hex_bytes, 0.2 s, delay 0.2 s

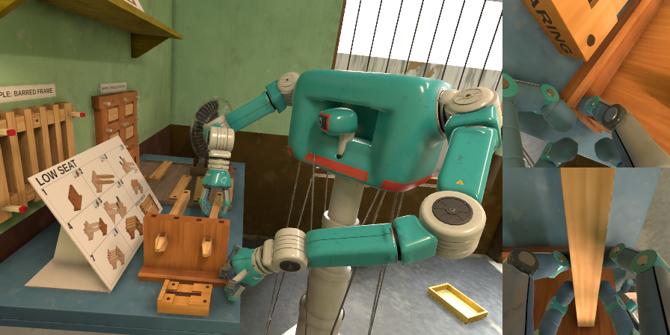R -66 389 749, 1 95 -31, 71 -22 -67, 29, tips 0 -21 122, 22 0 122, 0 21 123, -21 0 122. L -18 475 594, -62 68 40, -79 -52 -32, 6, tips 0 0 123, 19 0 91, 0 -19 91, -19 0 91. Base. Camera 505, 3 31 95, 99 -10 0

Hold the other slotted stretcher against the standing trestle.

7EA80E71D800800800A4E8007A980184C8008038008648027AA800802800800800800800800F93800800800800800800800800800800800800800800800
